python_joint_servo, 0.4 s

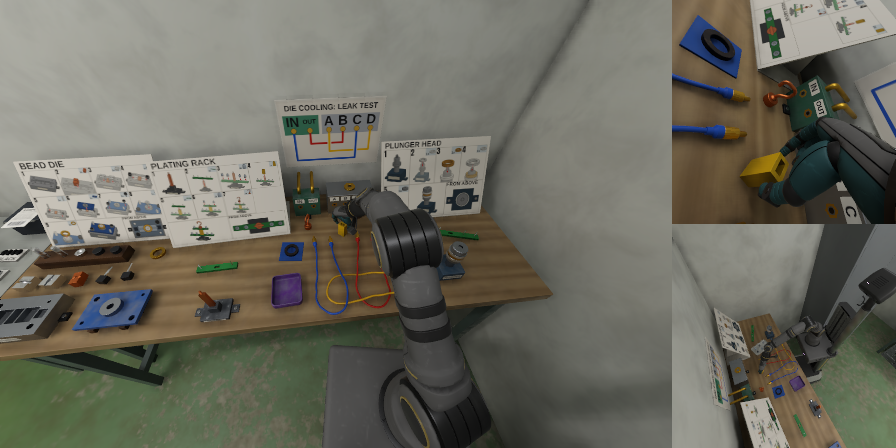R joints -27 37 -19 92 62 31 -92, 574 173 53, 14 -10 -98, 57 82 0, 25, tips 13 13 105, 12 65 106, 5 36 62. Torso joints 539. Base. Head 3 47. Camera 19 164 660, 68 4 -74, 6 -100 0
arm.servo_j([-0.473, 0.649, -0.331, 1.601, 1.087, 0.544, -1.612])
arm.gripper.move(0.025)
arm.move_thumb(0.013, 0.013, 0.105)
arm.move_index(0.012, 0.065, 0.106)
arm.move_middle(0.005, 0.036, 0.062)
torso.move(0.539)
base.move(0.000, 0.000, 0.000)
head.move(0.060, 0.827)

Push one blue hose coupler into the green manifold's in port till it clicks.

arm.servo_j([-0.521, 0.628, -0.370, 1.529, 0.988, 0.622, -1.500])
arm.gripper.move(0.017)
arm.move_thumb(0.013, 0.018, 0.105)
arm.move_index(0.012, 0.059, 0.106)
arm.move_middle(0.005, 0.037, 0.062)
